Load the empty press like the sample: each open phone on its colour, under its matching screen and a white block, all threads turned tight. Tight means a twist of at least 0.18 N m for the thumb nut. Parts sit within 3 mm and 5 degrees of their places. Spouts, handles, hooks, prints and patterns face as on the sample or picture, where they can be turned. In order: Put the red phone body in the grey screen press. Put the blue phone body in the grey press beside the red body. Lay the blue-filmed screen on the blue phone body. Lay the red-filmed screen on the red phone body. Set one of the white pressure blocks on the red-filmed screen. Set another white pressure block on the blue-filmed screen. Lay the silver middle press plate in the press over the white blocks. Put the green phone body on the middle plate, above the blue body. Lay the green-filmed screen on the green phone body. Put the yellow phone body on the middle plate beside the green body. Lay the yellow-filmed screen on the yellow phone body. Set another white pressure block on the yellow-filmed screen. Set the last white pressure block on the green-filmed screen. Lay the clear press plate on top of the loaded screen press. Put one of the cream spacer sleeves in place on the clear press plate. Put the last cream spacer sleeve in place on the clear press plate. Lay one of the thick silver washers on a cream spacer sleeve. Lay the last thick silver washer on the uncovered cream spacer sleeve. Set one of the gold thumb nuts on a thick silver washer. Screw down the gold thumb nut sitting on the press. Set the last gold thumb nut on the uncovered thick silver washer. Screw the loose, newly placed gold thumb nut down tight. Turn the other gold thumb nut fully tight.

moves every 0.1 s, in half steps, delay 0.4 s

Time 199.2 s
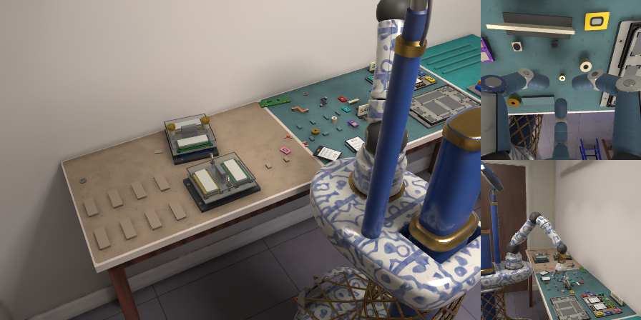C540 R633744614500600499599500489032t500475633i520512632m480512632e605631558

hold
hold
hold
hold
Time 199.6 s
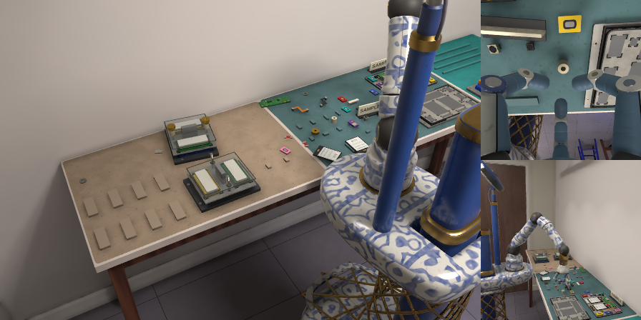C540 R640744618500600499599500489032t500475633i520512632m480512632e610631561

hold
R500514500
R500528500
R500534500
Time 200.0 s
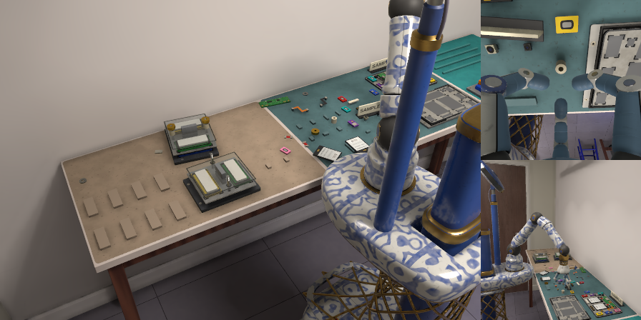C540 R640744618500600499599500489032t500475633i520512632m480512632e610631561

R500532500
R502518499
R502506499
hold
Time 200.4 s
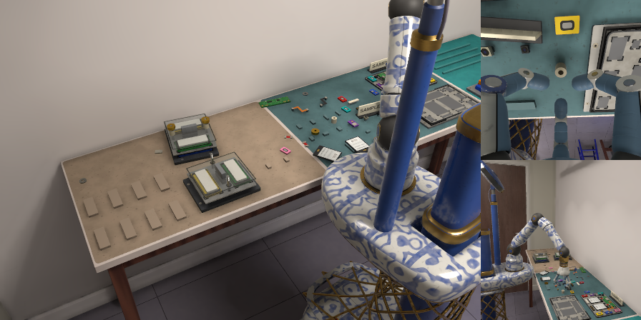C540 R640749618500600499599500489032t500475633i520512632m480512632e611633564

hold
R498510501501502502500
R498522501
R498532501
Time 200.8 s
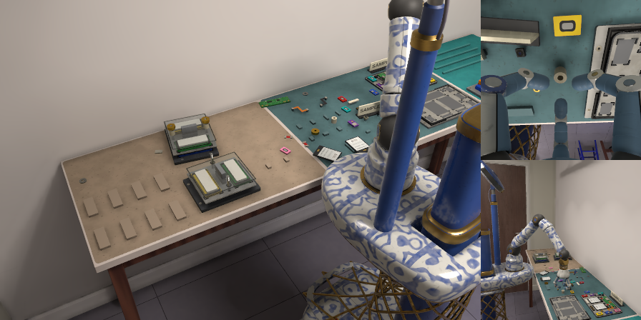C540 R640752618500600499599500489032t500475633i520512632m480512632e611634565

R497534499
R499528498
R502520499
hold
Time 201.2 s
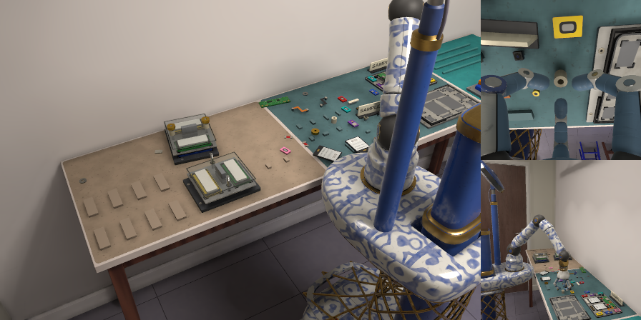C540 R640756618499600500599501488032t500475633i520512632m480512632e612637567

R500502500
hold
hold
Rt500503500i498498500m502499500
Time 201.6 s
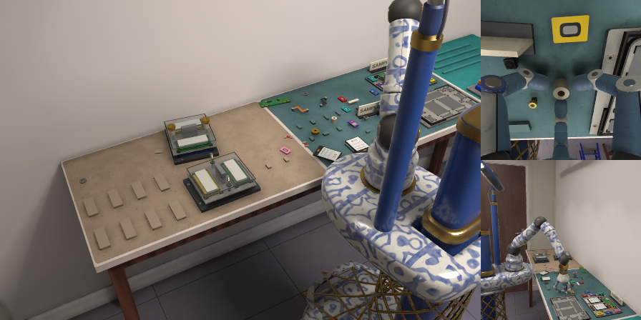C540 R640760618499600500599501488032t500475633i520512632m480512632e613639569

Rt500509500i493496500m507496500
Rt500507500i494496500m506497500
Rt500502498i497498498m503498498
Rt500499500i499499500m501499500
Rt500503500i496498500m504498500
Rt500503501i497498501m503498501
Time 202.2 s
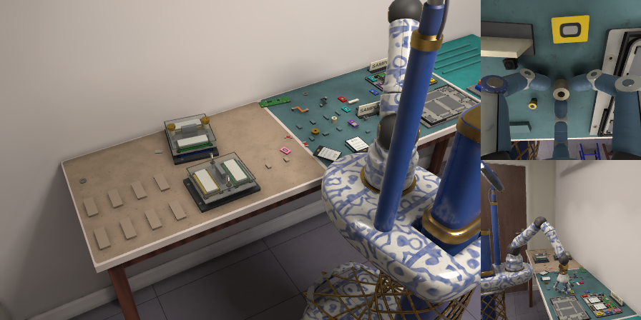C540 R640761618499600500599501488024t500481633i517510633m483510633e613639569

Rt500504500i496498500m504498500
Rt500500499i499499499m501499499
Rt500502498i496498497m504498497
R500498500i495497496m505497496
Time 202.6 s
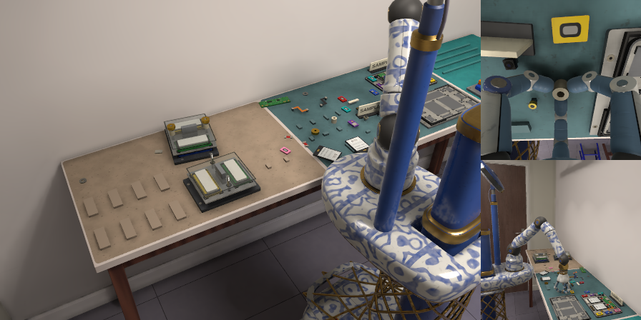C540 R640761618499600500599501488017t500483632i514508633m486508632e613639569

R500494500t500503498
R500490500i496498498m504498498
R500480500
R500474500
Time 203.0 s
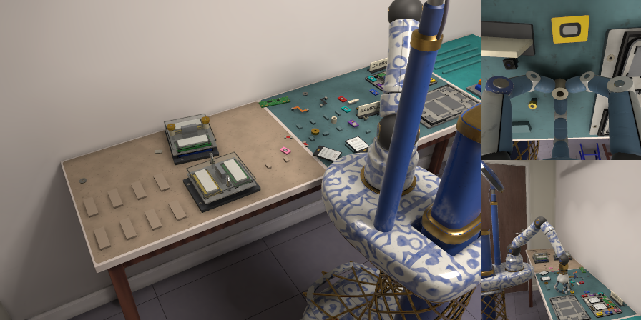C540 R640760618499600500599501488015t500484632i513507632m487508632e613639569

R500478500
R500488500
hold
hold
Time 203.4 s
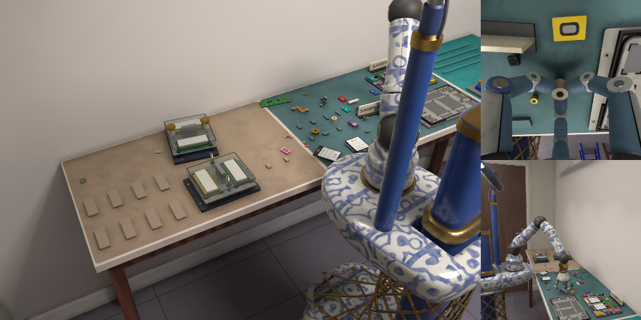C540 R640757618499600500599501488015t500484632i513507632m487508632e612637568

hold
R495484498
R485468497500496500500
R460456489500490500500
R432448484498484501500
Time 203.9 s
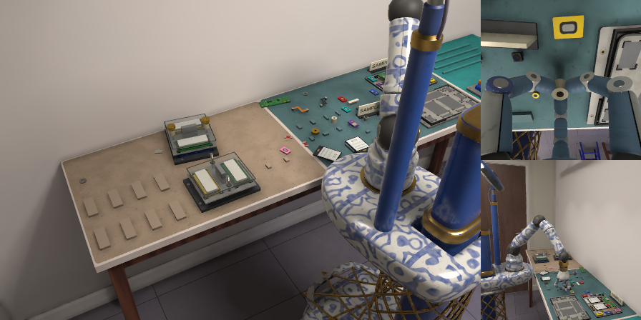C540 R640755618499600500599501488015t500484632i513507632m487508632e612636567

R408450476498476501500
R393458473500472500500
R386466470500472500500
R386472468498470501500
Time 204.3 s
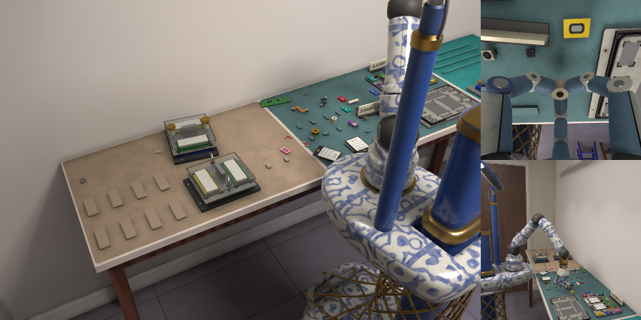C540 R634748616499600500600501493015t500484632i513507632m487508632e607630560

R385478466498470501500
R385482464498470501500
R387484463498470501500
R384484462499470503500
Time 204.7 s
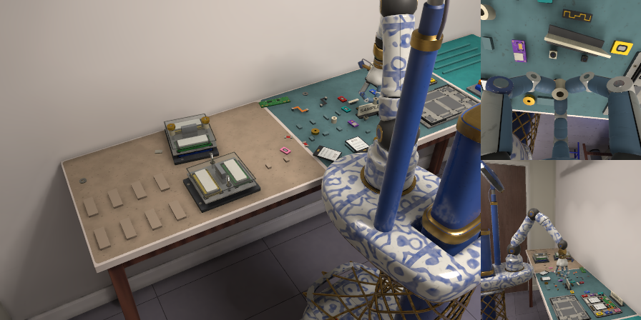C540 R610739610500600500599500515015t500484632i513507632m487508632e598622548

R386486461499470503500
R387488458498470501500
R385488455500470500500
R385490455501470502500
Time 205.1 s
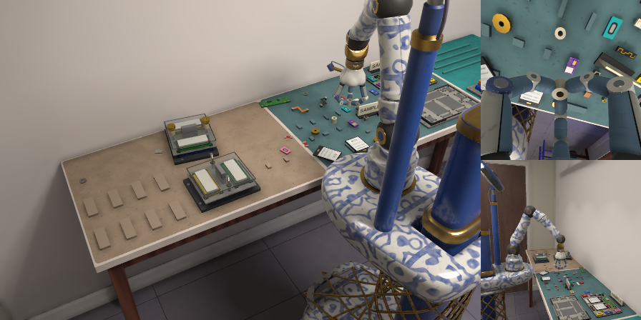C540 R584735602500600500593500537015t500484632i513507632m487508632e592619540

R387492454499470503500
R390492452498470501500
R389494448498470501500e471508502
R391494449499470503500
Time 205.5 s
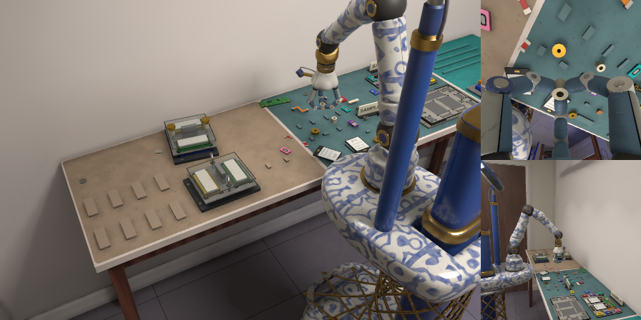C540 R559732592501600500582500558015t500484632i513507632m487508632e586618535

R393494448499470503500
R391496445499470503500
R390496443500470500500
R392496442500470500500
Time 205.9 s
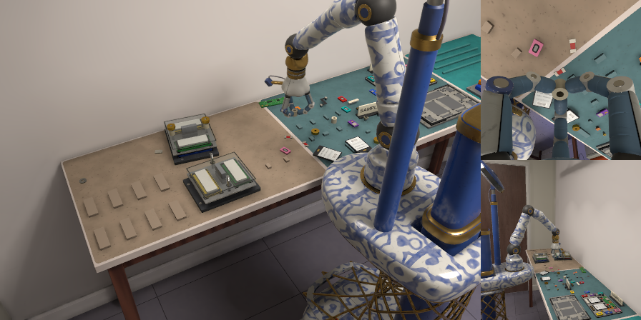C540 R534731581501600500566500575015t500484632i513507632m487508632e579620535

R396498440499470503500
R397500439499470503500
R396500437501470502500
R399500438501470502500
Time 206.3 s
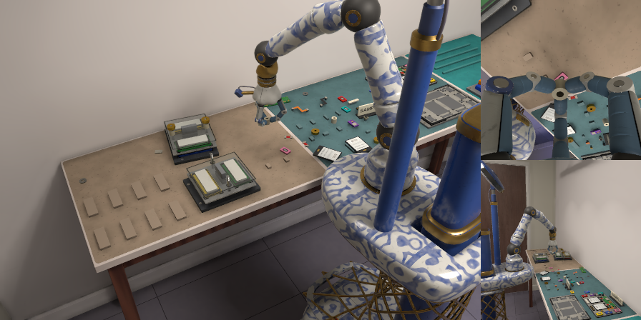C540 R510729569501600500546500589015t500484632i513507632m487508632e568624535

R404502440499472503500
R415502448498476501500
R442504463500484500500
R465504478501490502500
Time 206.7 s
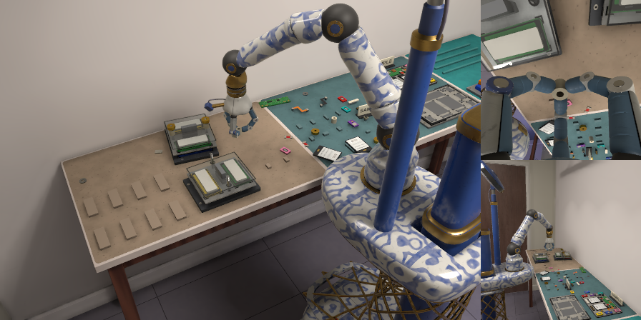C540 R487729555501600500525500597015t500484632i513507632m487508632e555632534

R484500491499494503500t500502500i495499497m504498497
R496500497
hold
R500500500501500502500
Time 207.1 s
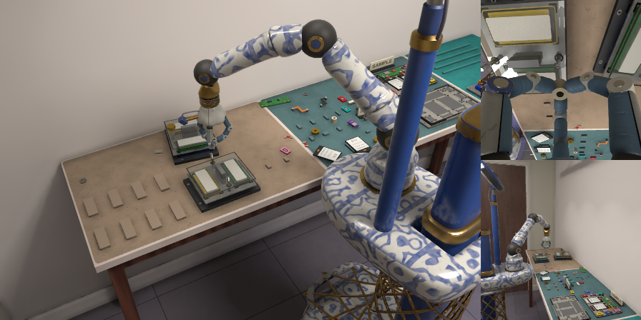C540 R471730545502600500509500600015t500484632i513507632m487508632e545639533

hold
hold
R503512501499500498500
R505526502
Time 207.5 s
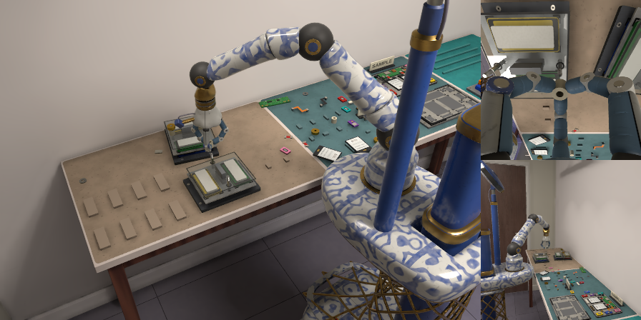C540 R470730544501600499507501600015t500484633i513508632m487507632e545639533

R504530500499500498500i497498498
R504528500
R502526499e495510512
R500526500e493512513
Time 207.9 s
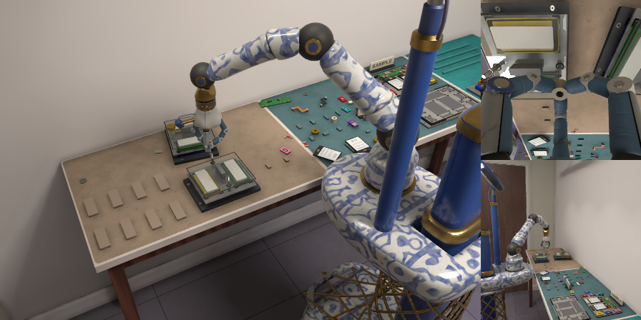C540 R470732544501600499507501600015t500484633i513508632m487507632e544640533

R501536502e490514507
R502544499e487516505
R502536499e488514504
R501524502e492510502
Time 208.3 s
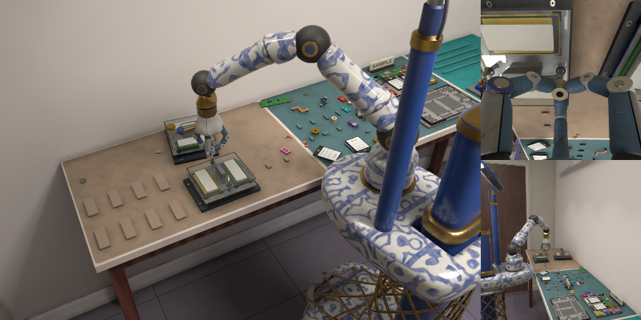C540 R471738544502600499507501600015t500484633i513507632m487507632e543643535

R501510502e496504500
hold
hold
Rt500502498
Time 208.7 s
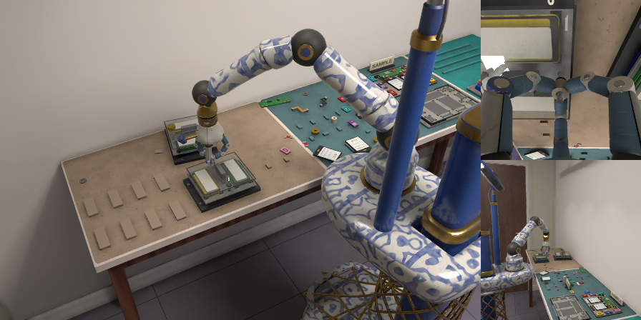C540 R471747544502600499507501600015t500484633i513507632m487508632e541646536

hold
Rm503498499
R502500499500502500500t500501500i499499500m501499500
R502500499500504500500t500500501i501500500m499500500
R501500502499504498500t500499501i501501500m499501500
R501500502499504498500t500498500i501501500m498501500
R500494500500500500500t500497500i502502500m498501500
